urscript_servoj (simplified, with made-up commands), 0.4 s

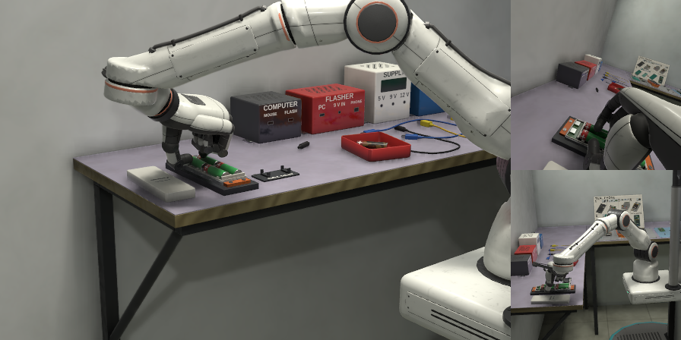R joints -46 42 68 -90 124 105, 624 287 30, 34 -25 -91, -5 -97 25, 7, tips 25 45 155, 26 83 157, 9 64 89, -14 61 79, -31 59 73. Torso joints 346. Camera -713 1162 471, 77 -58 -28, -61 -80 0
servoj([-0.8001, 0.7352, 1.1868, -1.5680, 2.1664, 1.8299])
rq_move(242)
set_thumb([0.025, 0.045, 0.155])
set_index([0.026, 0.083, 0.157])
set_middle([0.009, 0.064, 0.089])
set_ring([-0.014, 0.061, 0.079])
set_little([-0.031, 0.059, 0.073])
set_torso([0.346])

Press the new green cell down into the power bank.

servoj([-0.7929, 0.7243, 1.1671, -1.5959, 2.2104, 1.7737])
set_thumb([0.025, 0.046, 0.155])
set_index([0.025, 0.086, 0.157])
set_middle([0.008, 0.063, 0.102])
set_ring([-0.014, 0.057, 0.090])
set_little([-0.030, 0.057, 0.079])
